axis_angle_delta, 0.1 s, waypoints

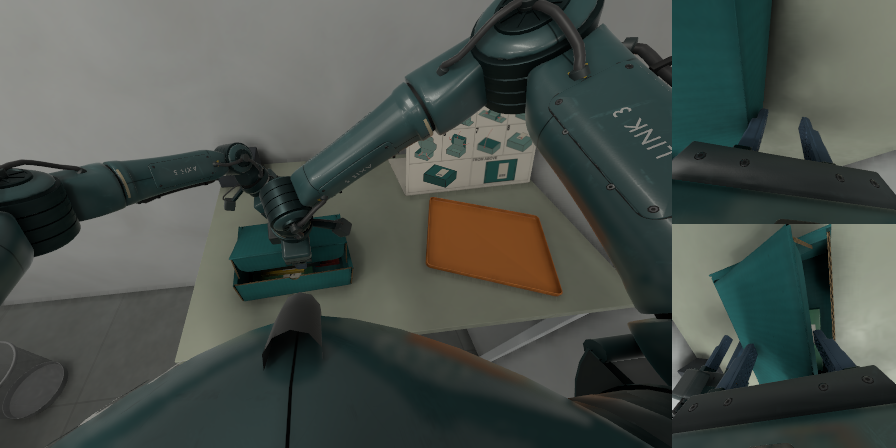R 431 31 102, 34 1 -94, -94 -5 -34, 79. L 565 52 53, 2 -45 -89, 100 5 0, 44. Base. Head -7 50. Camera 105 -9 548, 64 -8 -76, -12 -99 0

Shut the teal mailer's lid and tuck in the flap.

right position: -0.6 0.0 -0.8; rotation: -0.07 1.00 0.00 8.1; gripper: 8.6
left position: 0.1 0.0 -0.1; rotation: 0.09 0.21 0.97 0.2; gripper: 4.4
base: 0.0 0.0 0.0
head: -0.3 -0.5
